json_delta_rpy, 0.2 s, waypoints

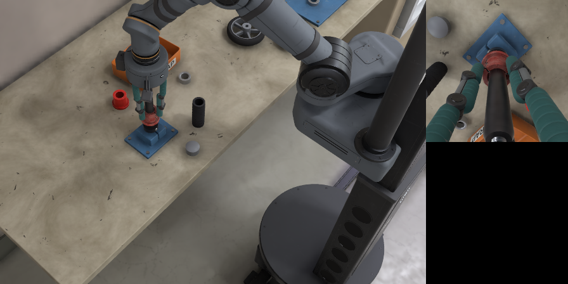R 456 344 902, 0 1 -100, 5 100 1, 36. Base. Camera -220 959 2064, 35 -46 -82, -76 -65 4

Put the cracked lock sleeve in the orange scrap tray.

{"arm": {"position": {"x": 0.2, "y": 0.1, "z": 49.4}, "rotation": {"roll": -0.1, "pitch": 0.1, "yaw": 0.0}, "grip": 0.19}}
